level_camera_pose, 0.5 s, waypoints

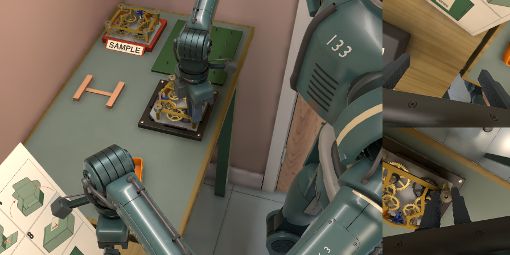R 20 875 856, 2 100 1, 41 0 -91, 18. L -113 803 464, 0 100 0, 3 0 100, 110. Base. Camera 940, 1 73 68, 100 -1 0
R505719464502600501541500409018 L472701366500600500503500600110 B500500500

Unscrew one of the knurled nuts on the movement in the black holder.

R505719464502600501546500411029
